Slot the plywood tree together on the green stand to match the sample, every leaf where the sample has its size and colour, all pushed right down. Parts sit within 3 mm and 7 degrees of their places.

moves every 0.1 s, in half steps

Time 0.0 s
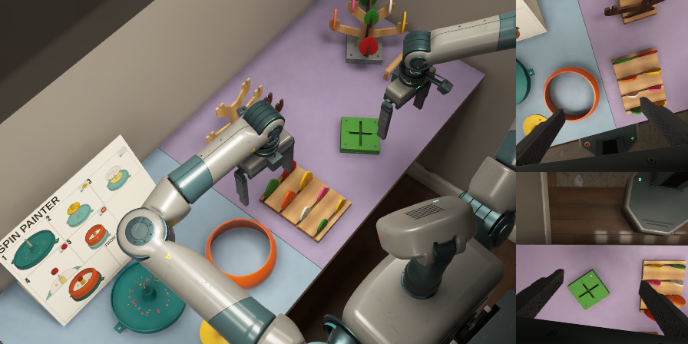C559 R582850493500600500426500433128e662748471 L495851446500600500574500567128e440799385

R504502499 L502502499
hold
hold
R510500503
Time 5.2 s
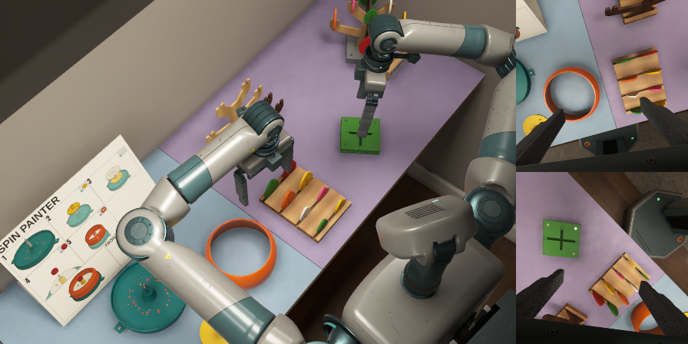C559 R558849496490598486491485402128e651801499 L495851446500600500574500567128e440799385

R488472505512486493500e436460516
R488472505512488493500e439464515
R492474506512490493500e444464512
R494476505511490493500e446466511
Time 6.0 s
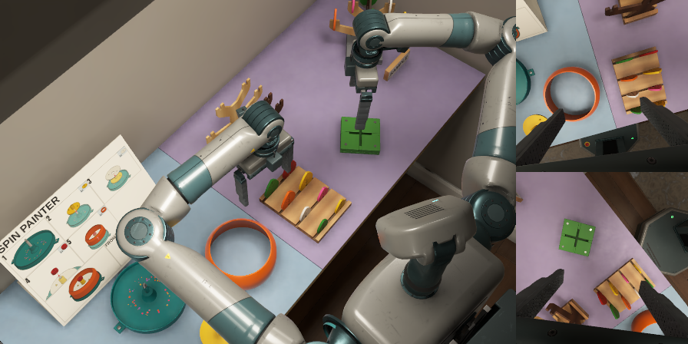C559 R554840498499600498503498400128e642789500 L495851446500600500574500567128e440799385

R499490502505498497500
hold
R502496501
hold
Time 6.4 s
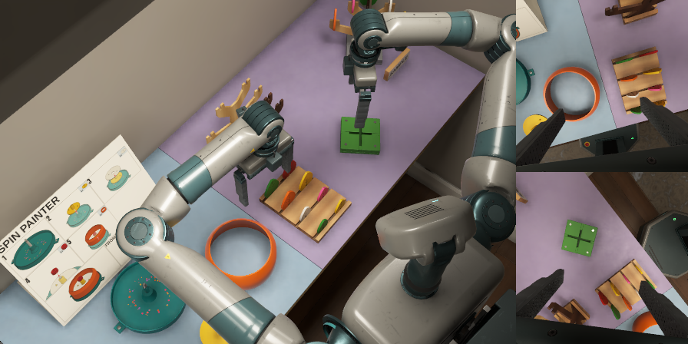C559 R554839499500600500504500400128e640787500 L495851446500600500574500567128e440799385

R504500499
R504500499500498500500
hold
hold
R483504501500496500460 L481496507e491490487
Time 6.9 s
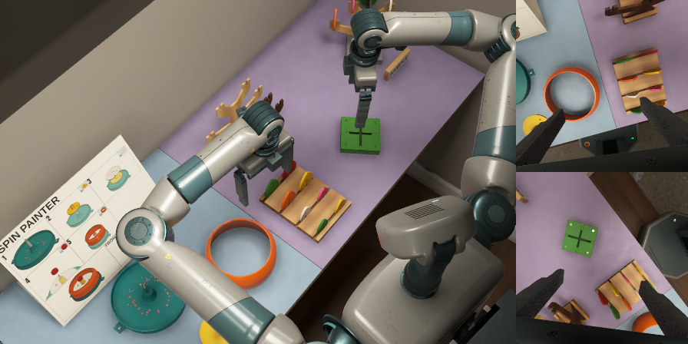C559 R554839499500600500504500400128e640787500 L495851446500600500574500567128e440799385

R460506507500488500460 L457492516e487480479
R427510513500478500460 L427486528e483482474
R400514518500468500460 L410484533
R385520521500460500460 L397482537
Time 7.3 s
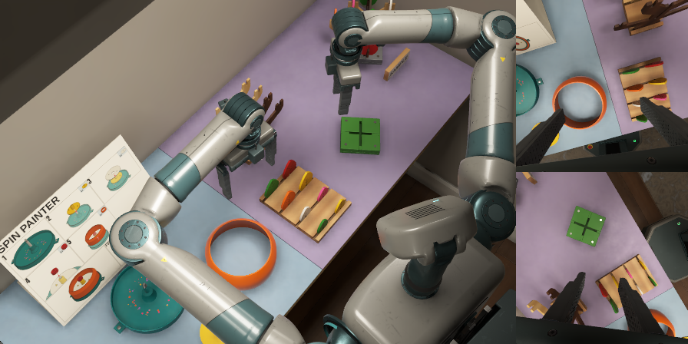C559 R544840501501600500515500401057e630786502 L485849450500600500574500567128e438795381

R383524521501456502465 L388480539
R387524522501454502500 L383478541
R391524521501454502500e366512501 L380476543
R391524521501454502500e361512495 L380476545
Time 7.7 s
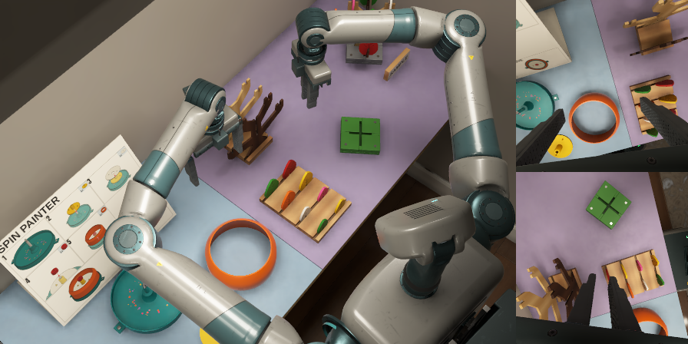C559 R522844505501600499542499409022e611787504 L463845458501600499574500567128e436794378

R391526521501454502500e365516490 L380476543
R387528520501454502500e360522484 L387478541
R387530520501454502500e354528478 L395480537
R389530520501458502500e356528471 L410482533
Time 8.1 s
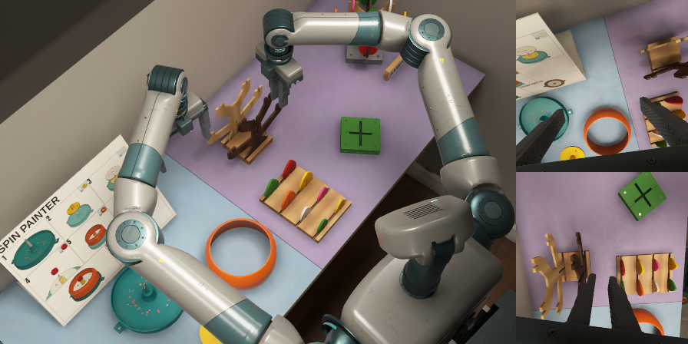C559 R505848509501600499562499422022e593788502 L446841464501600499574500567128e437792380

R398530519501462502500 L427486526
R422530516501470502500 L455490518
R449530509501480502500
R475522505
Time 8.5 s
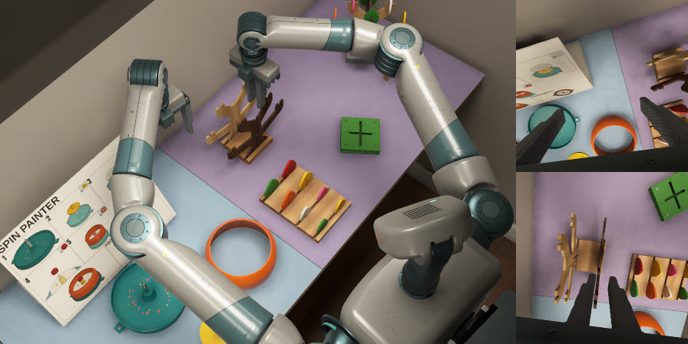C559 R489854512501600499576499435022e578791499 L435840468501600500574500567128e440790383

R493512502501496502500
hold
hold
hold
R502518499502500501500
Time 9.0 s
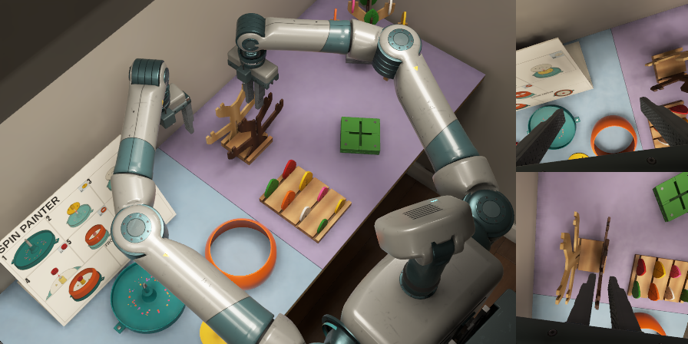C559 R488855512500600500577500436022e576792499 L435839468500600500574500567128e440790383

R504538499
R505570497
R506592500e466558496
R505604497e468562494
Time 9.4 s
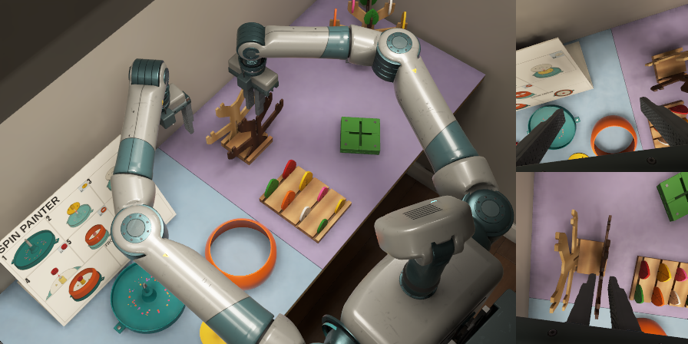C559 R488864512500600500577500436022e577797500 L435839468500600500574500567128e440790383

R504600499
R503582497
R502560499
R502534499 L505500497
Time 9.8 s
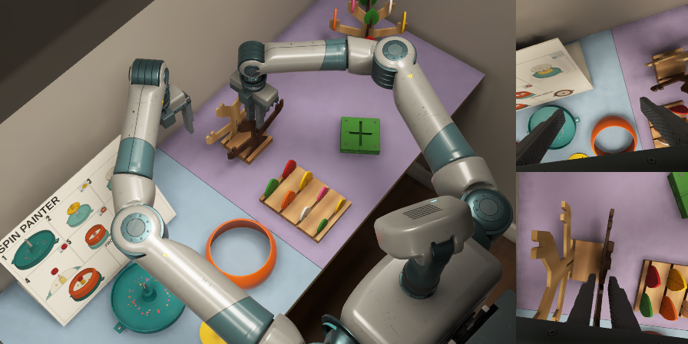C559 R488878512500600500577500436022e577804500 L435839468500600500574500567128e440790383

R504516499
hold
hold
hold
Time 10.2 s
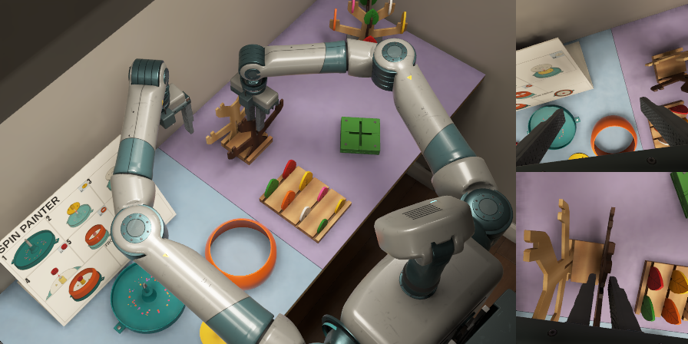C559 R488880512500600500577500436022e577806500 L435839468500600500574500567128e440790383

R502500499500500500478
hold
hold
hold
R505496497
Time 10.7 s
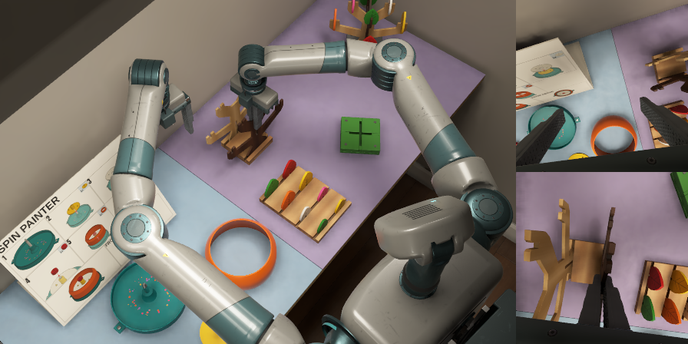C559 R488880512500600500577500436005e576806500 L435839468500600500574500567128e440790383

R505480497
R506456500500498500500
R513422500500494500500
R525398501500488500500e486458491
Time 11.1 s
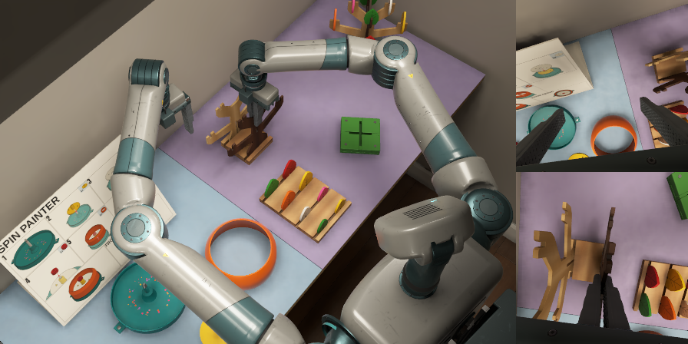C559 R489875512500600500578500437005e577803500 L435839468500600500574500567128e440790383

R551394505500482500500e513456500
R581408510500478500500e539460508
R609440514500474500500e566480516
R626468520498474499500e582498519
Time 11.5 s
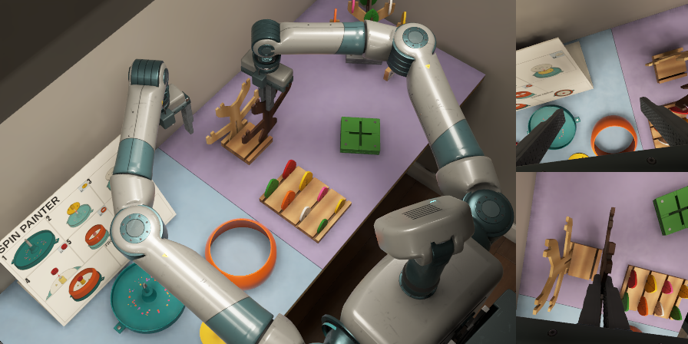C559 R499859513500600501584501447005e588794502 L435839468500600500574500567128e440790383

R634496520498472499500e595512519
R636512519498472499500
R637524517498470499500
R635532516499470498500
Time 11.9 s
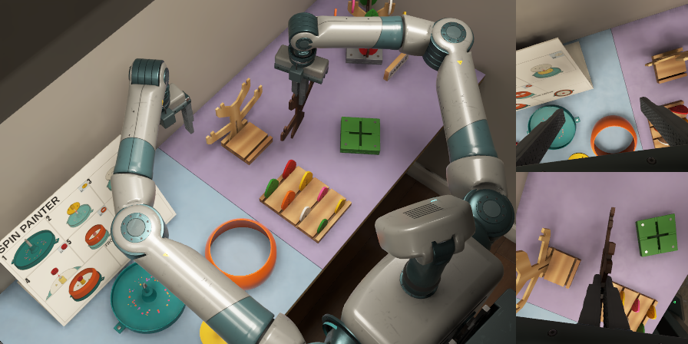C559 R518858516499600501591501459005e610796505 L435839468500600500574500567128e440790382

R635538518499470498500
R632540520501472498500
R632540520500472500500e590530492
R631540517498474499500e588526487
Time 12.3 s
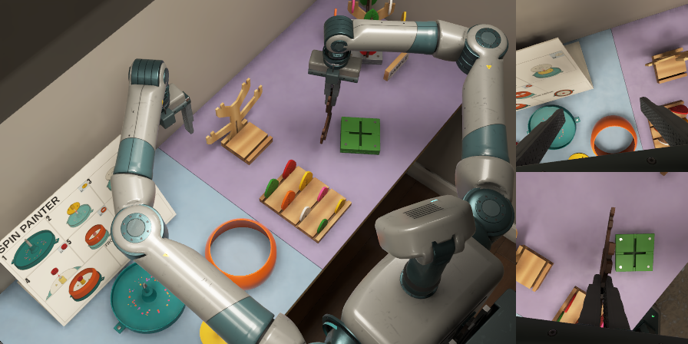C559 R543865520500600501597500477005e631801504 L435839468500600500574500567128e440790382

R624540517498476499500e580526485
R615540514498480499500e565524484
R589538510500484500500
R561534506500490500500
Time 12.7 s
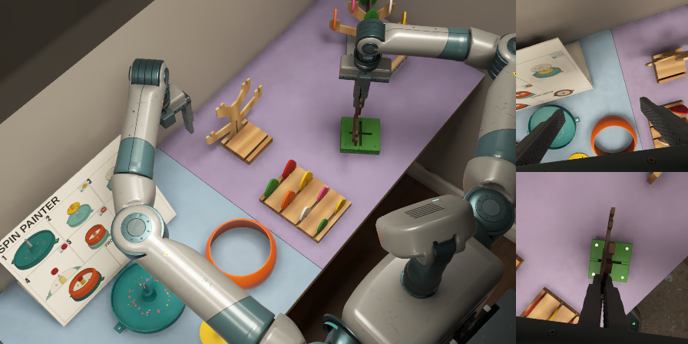C559 R562872522500600500599500490005e648804500 L435839468500600500574500567128e440790382

R532522504
R516512503
hold
R504502499
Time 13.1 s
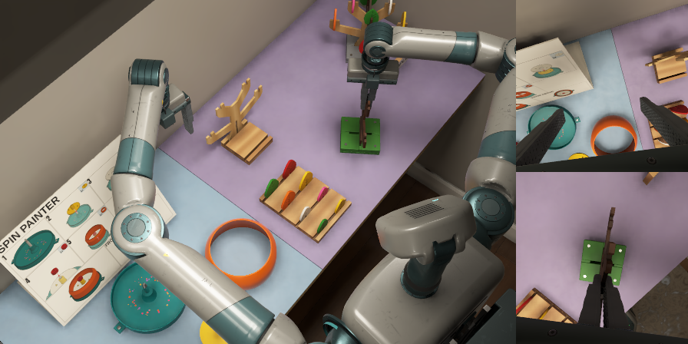C559 R565874523500600500600500492005e651806499 L435839468500600500574500567128e440790382

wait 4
R504502499
hold
hold
R505502497
R502506499
R502510499
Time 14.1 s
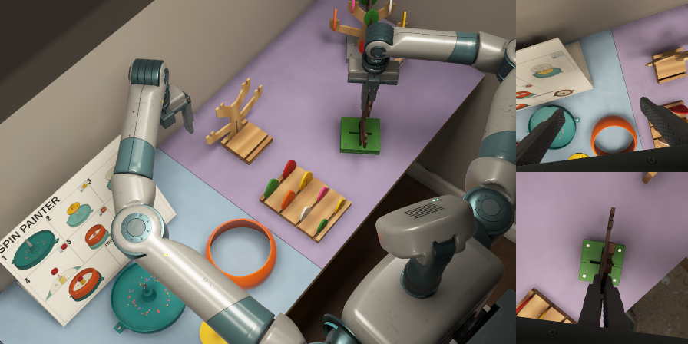C559 R566875523500600500600500492005e652806499 L435839468500600500574500567128e440790382

R502514499
R502516499
R504516499
R504516499
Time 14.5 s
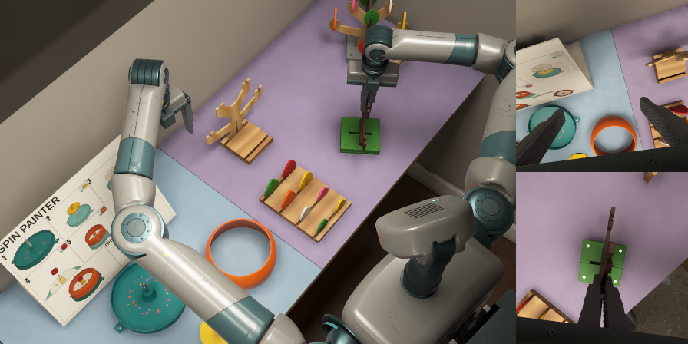C559 R566877523500600500600500492005e652806499 L435839468500600500574500567128e440790382

R504516499
R504516499
R504516499
R504516499
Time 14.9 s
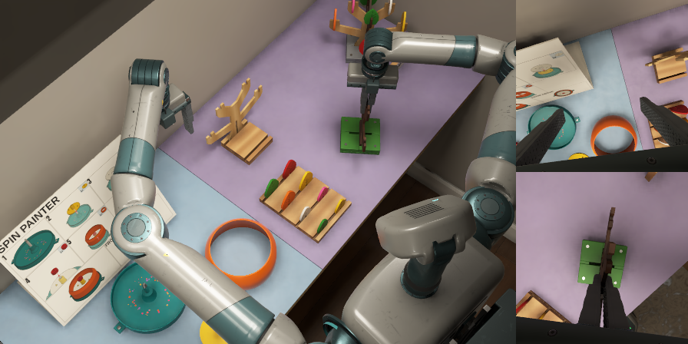C559 R566879523499600500600501492005e652807499 L435839468500600500574500567128e440790382

hold
R502506499501500498500
R502502499500500500500 L505502497
hold
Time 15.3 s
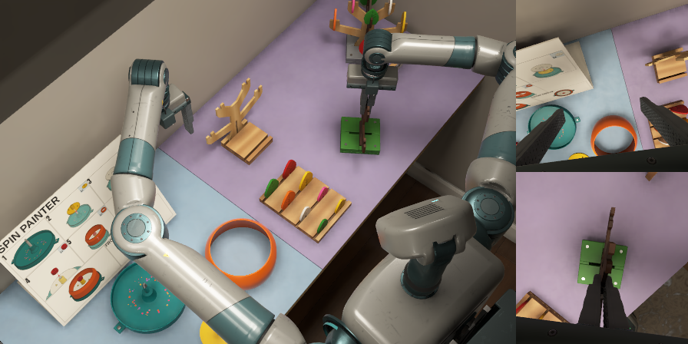C559 R566880523500600500600500492005e652808499 L435839468500600500574500567128e440790382

hold
hold
hold
hold
R504502499500500500517
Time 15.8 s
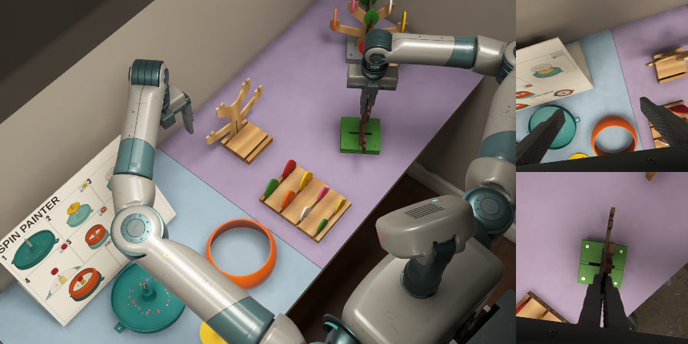C559 R566880523500600500600500492006e652808499 L435840468500600500574500567128e439790382

hold
hold
hold
R502492499
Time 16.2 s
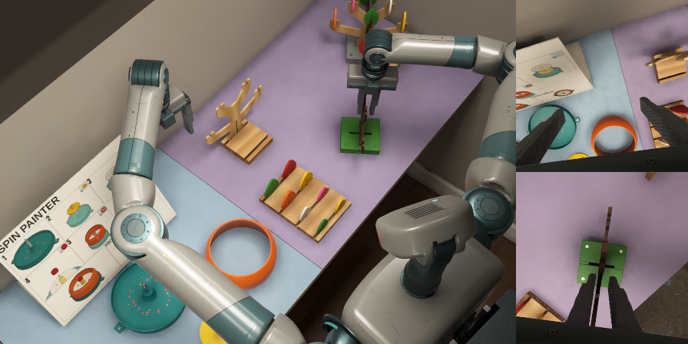C559 R566880523500600500600500492022e652808499 L435840468500600500574500567128e439790382

R502472499
R502444501
R502412501
R500394500
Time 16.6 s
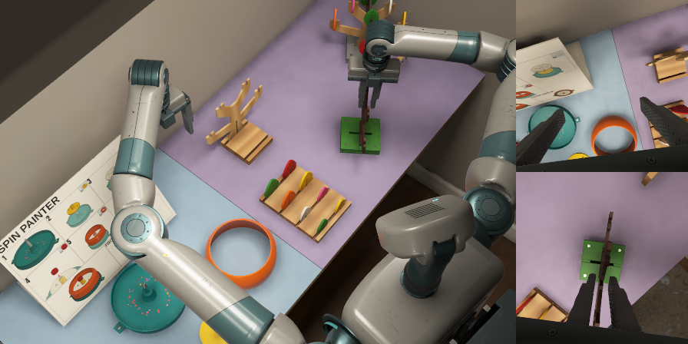C559 R566870523499600500600501492022e652805499 L435840468500600500574500567128e439790382

R496398499
R478420497499504498500
R442450497499510498500e406470528
R405472496498514499500
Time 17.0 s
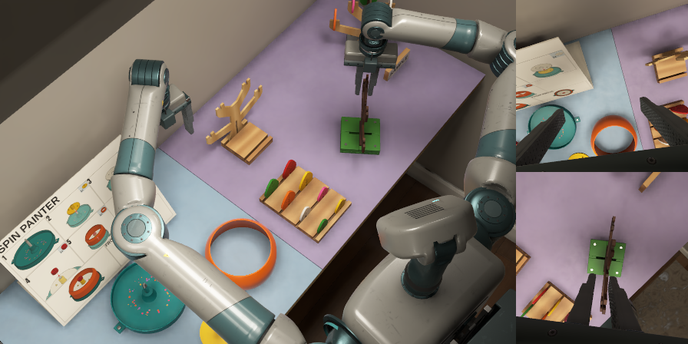C559 R560857523500600500599500489022e647800500 L435839468500600500574500567128e439790382

R378484496500520500500
R366490494500522500500
R362492493502526501500
R362494493502526501500e331488513
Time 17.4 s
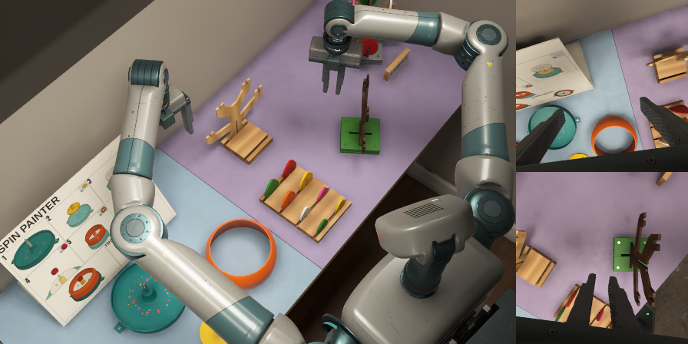C559 R540855522501600499598499478022e627797505 L435840468500600500574500567128e439790382

R364496494502528501500e332486503
R364496494499528502500
R361498495499530502500
R361498495501530502500
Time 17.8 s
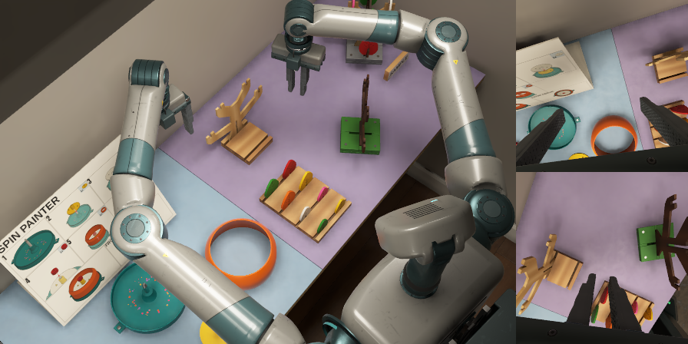C559 R514854522501600499592499460022e604794505 L435840468500600500574500567128e439790382

R361500495502528501500
R362500493502526501500
R362502493502526501500
R366506493501526502500
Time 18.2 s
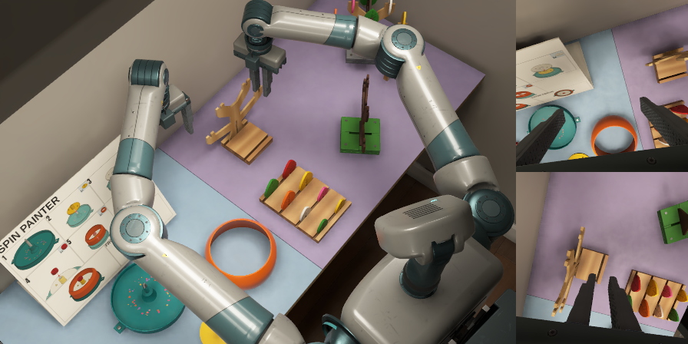C559 R493854521501600499585498448022e578793500 L435840468500600500574500567128e439790382

R377510492501522502500
R394516492501518502500
R421522491502514501500
R450524491
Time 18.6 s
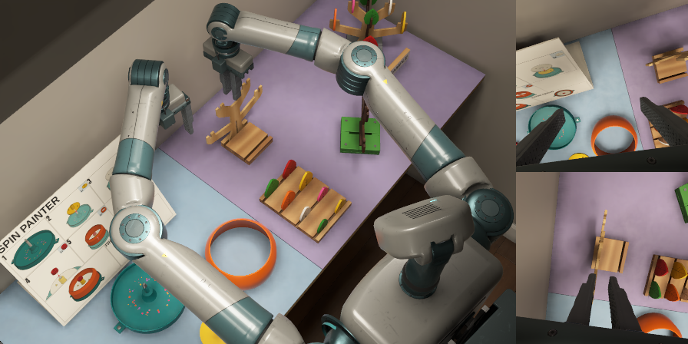C559 R472856520502600498578498438022e556795489 L435840468500600500574500567128e440790382

R480518492
hold
hold
hold
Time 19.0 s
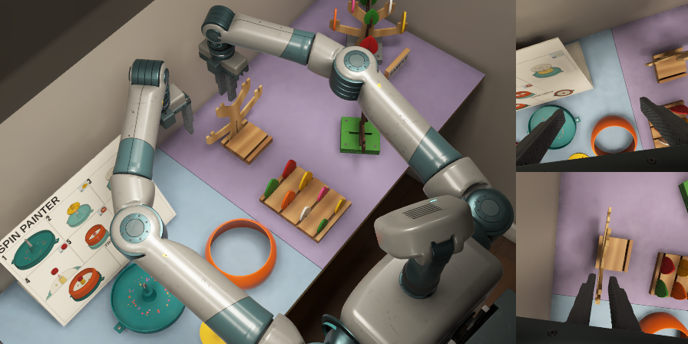C559 R470858521501600499577498436022e551796486 L435840468500600500574500567128e440790382

R504502487
hold
hold
R505512485502496501500
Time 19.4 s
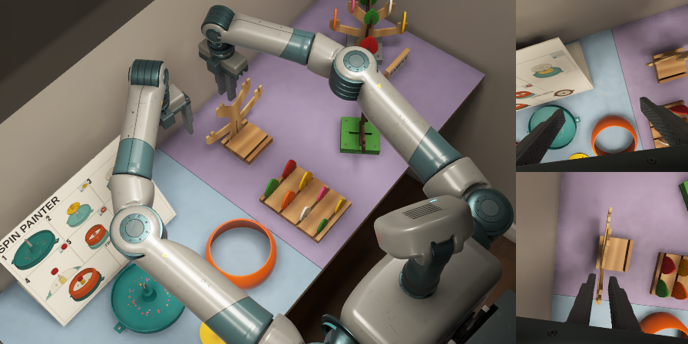C559 R470858521501600499577499436022e551796486 L435840468500600500574500567128e440790382

R503524482503496503500e463520476
R503548484e465532477
R503568484
R504580487
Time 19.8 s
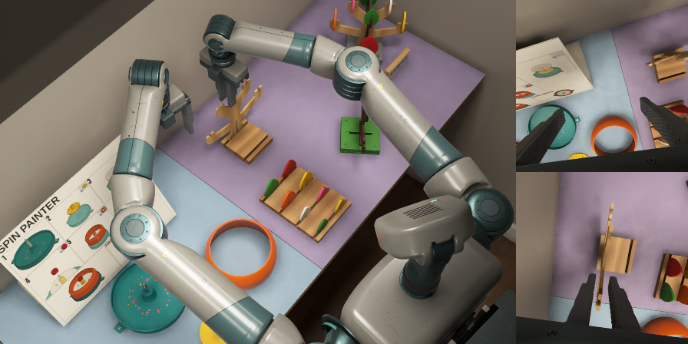C559 R469865520500600500577500436022e553798488 L435839468500600500574500567128e440790382

R505584491
R506572494
R506556494
R508534494
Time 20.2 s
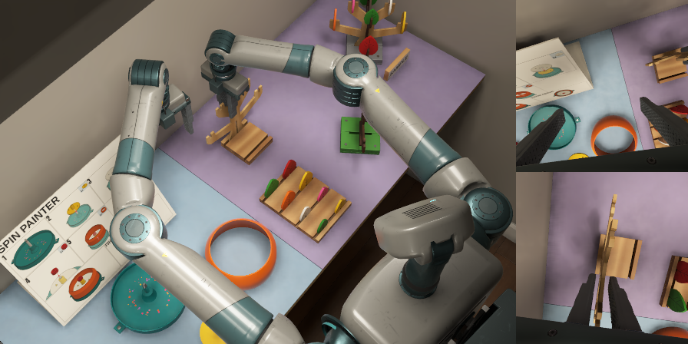C559 R469877520500600500577500437022e553805489 L435840468500600500574500567128e440790382

hold
R506506494
hold
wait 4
R505500489
